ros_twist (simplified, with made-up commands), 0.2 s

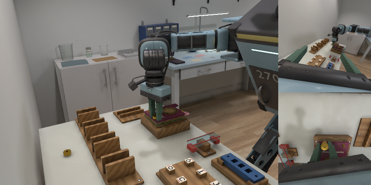R 534 -164 74, 0 0 -100, 25 -97 0, 23. L 433 292 286, 47 -87 -13, -88 -45 -17, 110. Base. Camera 890 516 451, -37 -86 -35, -91 42 -6

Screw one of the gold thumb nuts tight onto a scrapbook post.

right_twist: {linear: {x: 0.000, y: 0.000, z: 0.000}, angular: {x: 0.00, y: 0.00, z: -2.07}}
right_gripper: {position: 0.000}
left_twist: {linear: {x: 0.000, y: 0.000, z: 0.000}, angular: {x: 0.00, y: 0.00, z: 0.00}}
left_gripper: {position: 0.110}
cmd_vel: {linear: {x: 0.000, y: 0.000}, angular: {z: 0.00}}
